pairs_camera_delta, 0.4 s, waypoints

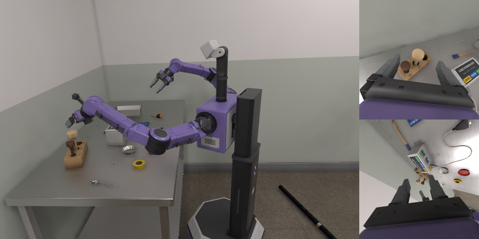R -166 -204 1545, -67 74 -2, 73 66 -18, 49. L -515 10 1184, -64 36 68, 59 -33 74, 94. Base. Camera 677, -4 -93 -38

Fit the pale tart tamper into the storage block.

done
